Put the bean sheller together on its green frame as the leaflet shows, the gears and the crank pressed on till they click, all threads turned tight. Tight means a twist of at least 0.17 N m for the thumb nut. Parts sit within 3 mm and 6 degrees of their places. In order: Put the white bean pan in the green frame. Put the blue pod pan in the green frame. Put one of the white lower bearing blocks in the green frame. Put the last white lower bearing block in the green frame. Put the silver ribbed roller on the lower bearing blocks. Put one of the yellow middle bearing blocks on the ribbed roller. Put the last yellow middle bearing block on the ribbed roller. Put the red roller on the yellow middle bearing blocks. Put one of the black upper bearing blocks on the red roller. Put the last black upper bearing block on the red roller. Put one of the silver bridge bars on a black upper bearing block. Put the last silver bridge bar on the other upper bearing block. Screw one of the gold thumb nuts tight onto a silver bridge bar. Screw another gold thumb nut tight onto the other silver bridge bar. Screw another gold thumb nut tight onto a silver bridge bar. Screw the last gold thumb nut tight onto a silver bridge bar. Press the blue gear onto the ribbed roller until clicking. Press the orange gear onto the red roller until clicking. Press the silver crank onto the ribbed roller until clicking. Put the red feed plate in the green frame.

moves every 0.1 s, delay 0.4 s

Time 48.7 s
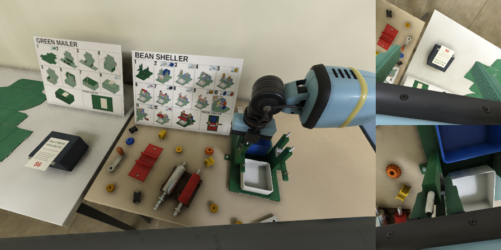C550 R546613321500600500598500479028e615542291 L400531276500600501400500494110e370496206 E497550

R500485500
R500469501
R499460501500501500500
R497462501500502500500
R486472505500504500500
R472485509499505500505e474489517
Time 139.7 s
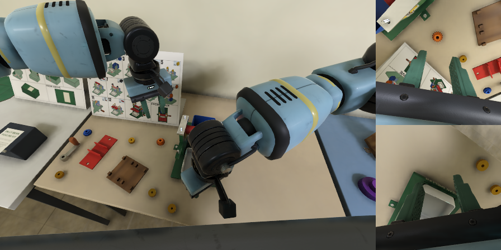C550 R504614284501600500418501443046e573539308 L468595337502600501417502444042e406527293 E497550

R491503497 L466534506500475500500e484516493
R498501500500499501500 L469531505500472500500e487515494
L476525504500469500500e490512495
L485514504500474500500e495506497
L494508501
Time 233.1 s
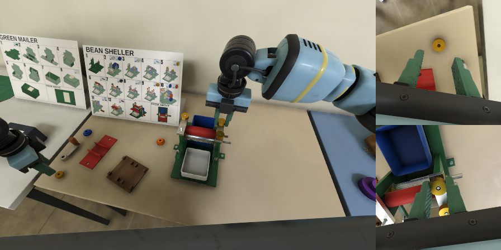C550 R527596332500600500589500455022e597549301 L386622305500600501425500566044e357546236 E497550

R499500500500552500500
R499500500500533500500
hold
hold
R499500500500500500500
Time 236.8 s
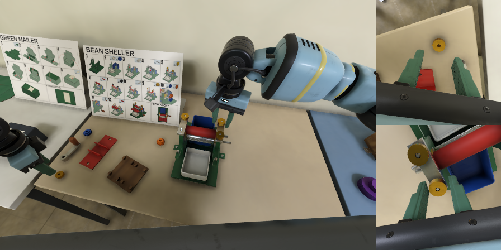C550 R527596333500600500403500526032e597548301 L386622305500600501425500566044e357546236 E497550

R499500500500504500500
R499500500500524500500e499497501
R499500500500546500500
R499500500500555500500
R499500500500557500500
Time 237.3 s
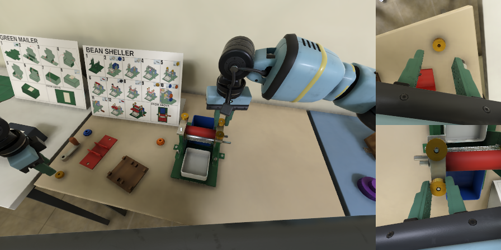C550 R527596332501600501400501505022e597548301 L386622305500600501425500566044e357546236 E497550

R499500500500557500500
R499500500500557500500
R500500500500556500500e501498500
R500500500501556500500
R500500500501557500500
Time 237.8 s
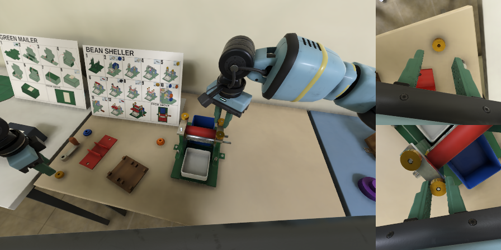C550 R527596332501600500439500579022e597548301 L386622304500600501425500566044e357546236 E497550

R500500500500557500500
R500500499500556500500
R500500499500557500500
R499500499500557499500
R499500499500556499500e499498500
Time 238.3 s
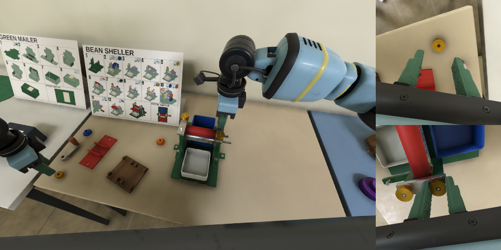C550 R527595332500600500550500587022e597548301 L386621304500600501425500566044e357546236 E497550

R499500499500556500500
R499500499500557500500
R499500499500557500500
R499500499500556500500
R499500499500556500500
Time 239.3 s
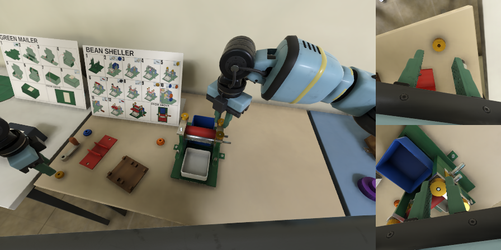C550 R527596333500600500555500416022e597550301 L386622305500600501425500566044e357546236 E497550

hold
hold
R498500500500500500510
hold
hold
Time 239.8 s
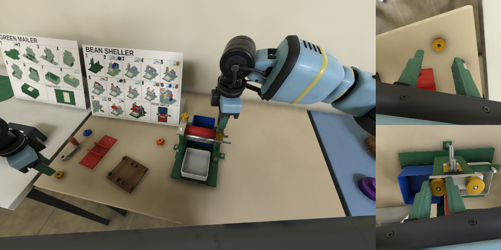C550 R527596332500600500496500400022e597550301 L386621304500600501425500566044e356546236 E497550

hold
R501500500500487500500
R500500500500464500500
R500500500500449500500
R500500500500444500500
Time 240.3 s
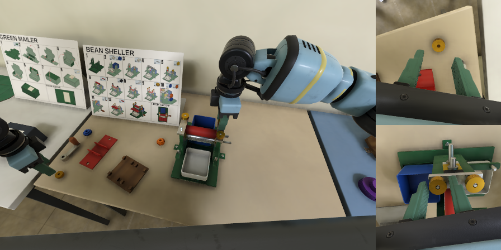C550 R527596332500600500496500400032e597550301 L386622304501600501425500566044e357546236 E497550

R500500500500443500500
R500500500500443500500
R500500500500444500500e501495500
R500500500500444500500
R500499500500444500500
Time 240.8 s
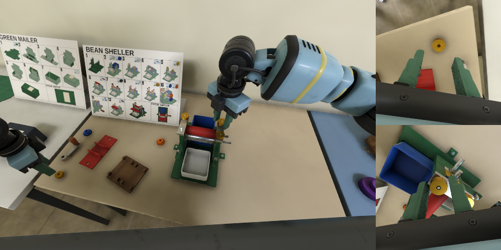C550 R527596332500600500582500443032e597550301 L386622304500600501425500566044e357546236 E497550

R500500500500443500500
R500500500500443500500
R500500500499444500500
R500500500499444500500
R500500500500443501500
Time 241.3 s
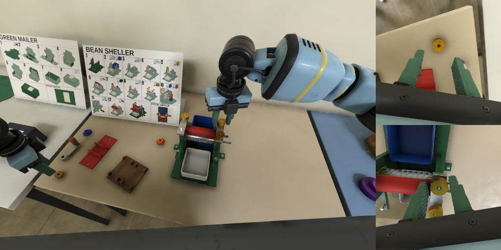C550 R527595332500600501594499534032e597549301 L386622304500600501425500566044e357546236 E497550

R500500500500443501500
R500500500500444500500
R500500500500444500500e500496500
R500500500500443500500
R500500500500443500500
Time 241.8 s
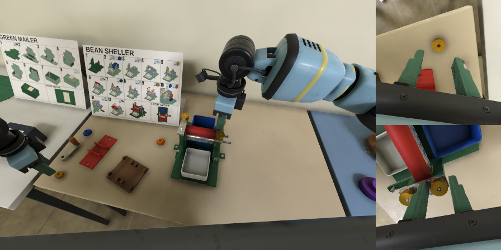C550 R527595332500600500515500599032e597549301 L386622304500600501425500566044e357546236 E497550

R500501500500444500500
R500500500500444500500
R500500500500449500500
R500500500500460500500
R500500500500475500468
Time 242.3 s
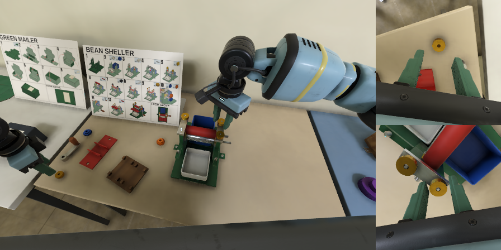C550 R527596332500600500421500561032e597548301 L386622304500600501425500566044e357546236 E497550

R500500500500489500500
hold
hold
R499500500500513500500
R499500500500535500500
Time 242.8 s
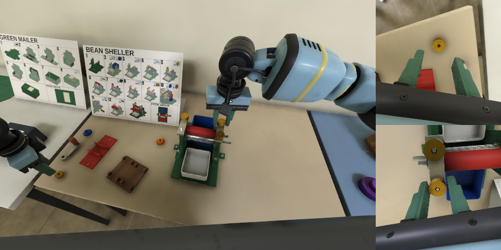C550 R527596332500600501400500503023e597548301 L386622305500600501425500566044e357546236 E497550

R499500500500550500500e500498500
R499500500500555500500
R499500500500555500500
R499500500500554500500
R499500500500555500500
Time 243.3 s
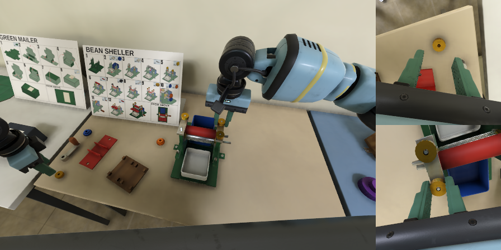C550 R527596332500600500411500545022e597548301 L386622305500600501425500566044e357546236 E497550

R499500500500555500500
R500500500500555500500e500498500
R500500500500555500500
R500500500500555500500
R499500499500555499500
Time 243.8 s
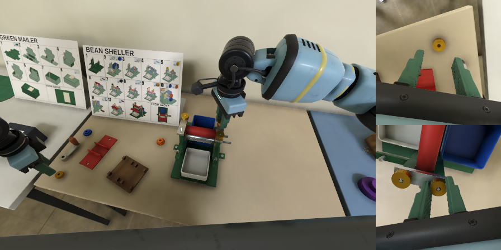C550 R527596333500600500504500600022e597549301 L386622305500600501425500566044e357546236 E497550

R499500499500554499500
R499500499500554500500
R499500499500555500500
R499500499500555500500e501498500
R499500499500555499500
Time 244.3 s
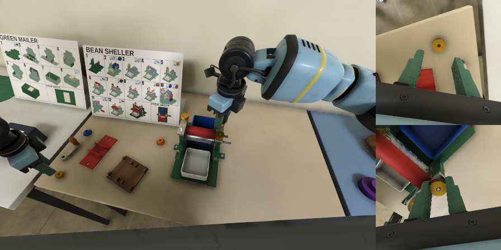C550 R527596333500600500588500548022e597549301 L386622305500600501425500566044e357546236 E497550

R499500499500555499500
R499500499500554500500
R499500499500554500500
R498500499500543500500
R498500499500521500500
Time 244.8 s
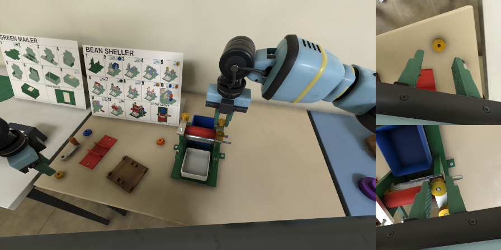C550 R527596333500600500590500457022e597549301 L386622304500600501425500566044e357546236 E497550

R498500499500506500500
hold
hold
R499500499500501500511
hold
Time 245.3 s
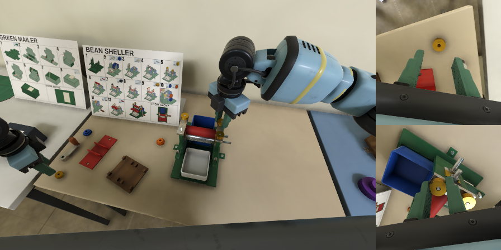C550 R527596332500600500552500415023e597550301 L386622304500600501425500566044e357546236 E497550

hold
R500500501
R501494501500495500500 L500505500
R501484500500486500500 L499516499
R503481501500474500500 L498523499
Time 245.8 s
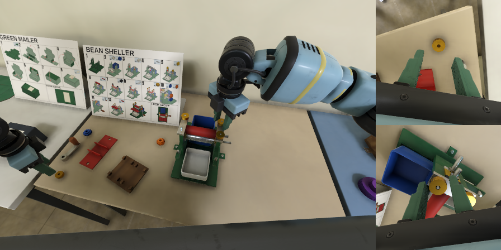C550 R527596332500600500551500414034e597550301 L386622305501600501425500566044e357546236 E497550

R507485502499463500500 L499525499
R513491503499457500500 L500524500
R517495504500456501500 L500522500
R519499504500456501500 L500516500
R522502505500456500500e515497492
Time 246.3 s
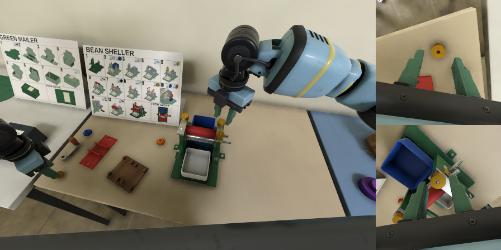C550 R528589333501600500579500439034e598547301 L385630304500600500425500566044e357548238 E497550

R524504505500455500497 L500501500500500500460
R526505506500455500500 L500500500500500500460
R526507505500455500500 L501500500500500500460
R526508506500455500500 L500499501500500500473
R524509505500455500500
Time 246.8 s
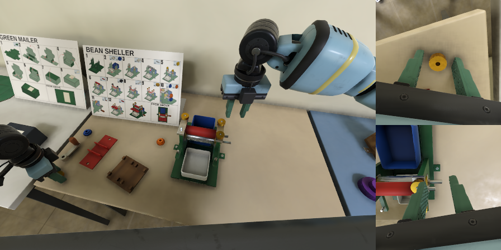C550 R541589336500600500597500526031e605546297 L385637304500600500425500566035e358549240 E497550

R523509505500456500500 L500500500
R521507505500456500497
R518507504500456500500
R513506502500455500500
R509504501500455500500
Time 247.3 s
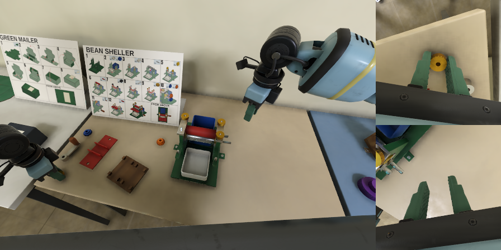C550 R553593339500600500552500585031e614548292 L385637304500600500425500566023e358550240 E497550

R504502501500465500500
R502501501500483500500
hold
hold
hold
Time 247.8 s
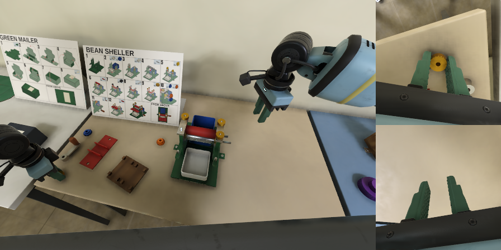C550 R559596340500600500476500597028e617549289 L385637304500600500425500566023e358550240 E497550

L503487501500492500500
L507474501500484501500
R500499500 L516468503500477501500
L526467504500473500500
L535467506499473500500e504491516
Re500496501 L539469508499474500500
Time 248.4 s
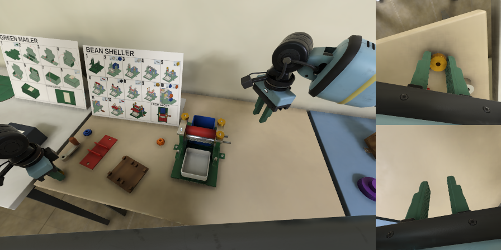C550 R560596340500600500473500596028e617549289 L386633305500600501420500560023e358548239 E497550

L542471509499477500500
L543473508500479500500
L544476508500479500500
L544477509500480500500
L545477509500481500500e520488534
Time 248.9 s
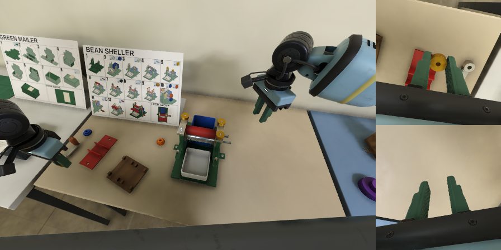C550 R559596340500600500473500596028e617548289 L403616308500600500401500516023e360544248 E497550

L545478509500481500500e524487535
L546479509500481500500e526488534
L546481509500482500500
L547481509500482500500
L547482510500481500500
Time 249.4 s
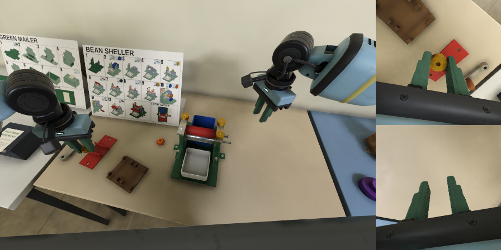C550 R559596340500600500473500596028e617548289 L428602313500600500402500478023e371539267 E497550

L548483510501480500500e535489528
L548484509501480500500e538487526
L548486510500479499500e539488523
L549488510500478499500
L549490510501476500500
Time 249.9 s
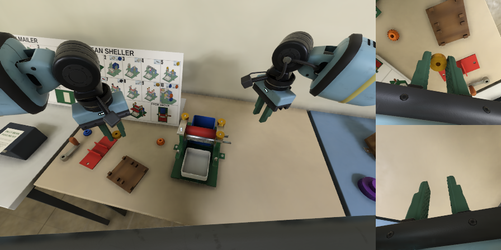C550 R559596340500600500473500596028e617548289 L454592319500600499416499446023e389534284 E497550

L548494510501473500500
L543499509501471499500
L535505507501471499500e531498508
L522514505501474499500e521501505
L511518503501478499500
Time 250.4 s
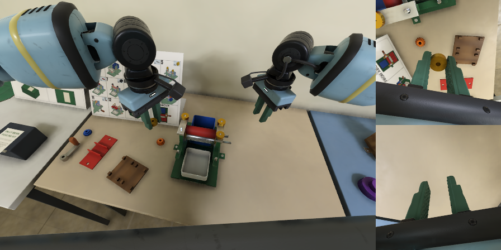C550 R559596340500600500473500596028e617548289 L481585324500600499446499416023e412529296 E497550

L504513501500487500500
L501504500500496500500
hold
hold
L500504500
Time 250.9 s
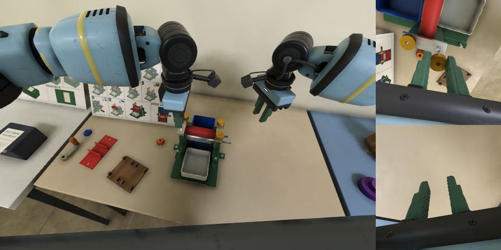C550 R560596340500600500473500596028e617548289 L495591327502600499492499400023e423530299 E497550

L501509499
L501511499
L501511500
L500510500
L500507500
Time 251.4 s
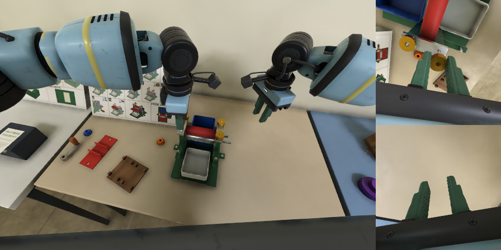C550 R559596340500600500473500596028e617548289 L495593327502600500492500400023e423531299 E497550

L500503500
hold
hold
L499502500500524500500
L499502500500549500500e498503500
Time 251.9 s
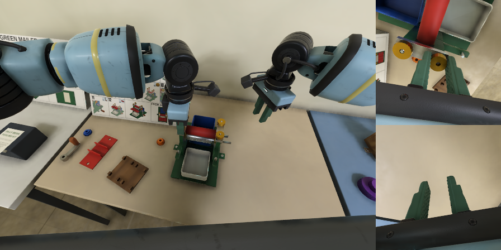C550 R559596340500600500473500596028e617548289 L495597327502600500492500400023e423534300 E497550

L498502500500557500500
L499502500500558500500
L499502500500558500500e501503501
L499502500500558500500
L499501500500558500500
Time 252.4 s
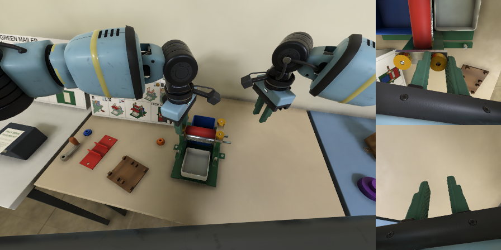C550 R559596340500600500473500596028e617548289 L495597327502600500431501427023e422535300 E497550

L499501500500558500500e500503500
L500501500501558500500
L500501500501558500500
L500501500500558500500e499501500
L500501500500557500500
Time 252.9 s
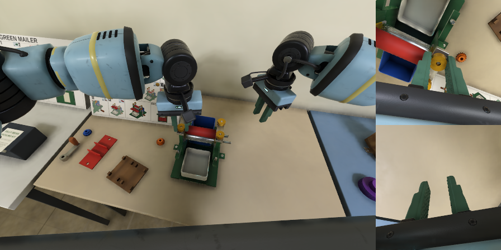C550 R559596340500600500473500596028e617548289 L495597327502600499401502516022e422536300 E497550

L500501500500557500500
L500501500500558500500e500503500
L500501500501558500500
L500501500501557500500
L500501500500557500500e500501500
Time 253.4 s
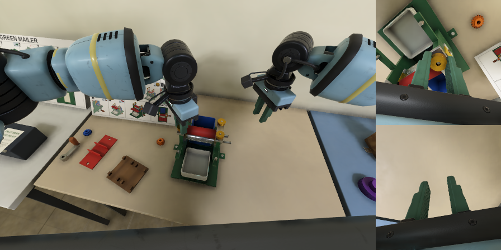C550 R559596340500600500473500596028e617548289 L495597327502600499468501595022e422538300 E497550

L500501500500557500500
L500501500501558500500
L500501500500558500500e499501500
L500501500500558500500
L500501500501557500500
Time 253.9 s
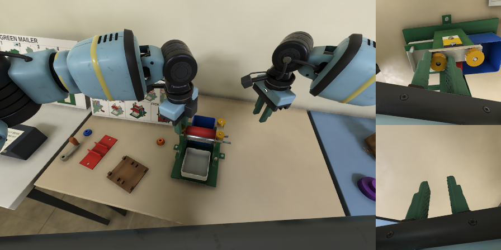C550 R559596340500600500473500596028e617548289 L495597327502600499577499564022e422539300 E497550

L500501500500557500500e500501500
L500501500500558500500
L500500500500557500500
L500500500500553500500e500500500
L500500500500533500500
